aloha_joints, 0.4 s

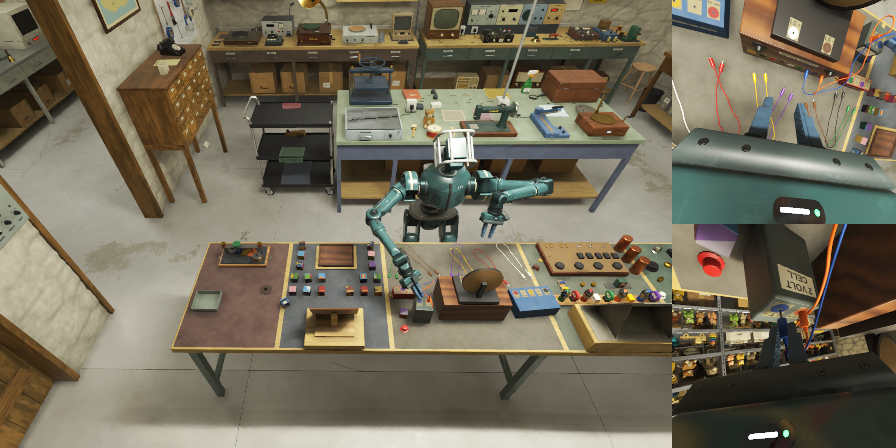R joints 82 46 -89 72 -77 38 157, 674 -223 969, 57 48 -66, -65 76 0, 11. L joints 127 53 -101 126 -81 75 77, 408 147 1124, 40 -18 -90, 0 -98 20, 31. Torso joints 394. Base. Camera 1689 -625 2500, -71 -1 -71, 0 100 -2
[2.224, 0.919, -1.770, 2.201, -1.406, 1.306, 1.337, 0.28, 1.436, 0.801, -1.552, 1.258, -1.340, 0.657, 2.740, 0.10, 0.394, 0.000, 0.000, 0.000]

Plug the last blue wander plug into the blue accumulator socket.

[2.223, 0.918, -1.770, 2.200, -1.406, 1.305, 1.337, 0.28, 1.425, 0.798, -1.555, 1.253, -1.346, 0.644, 2.735, 0.00, 0.394, 0.000, 0.000, 0.000]
